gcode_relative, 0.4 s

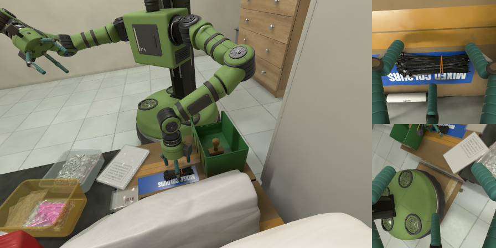R 493 -75 655, -13 76 -63, 99 14 -4, 102. L 440 345 290, 0 0 -100, -94 34 0, 87. Camera 740 648 834, -62 -48 -62, -55 83 -10

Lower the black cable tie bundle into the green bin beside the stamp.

T2 G91 G1 X0.9 Y-1.0 Z-5.2
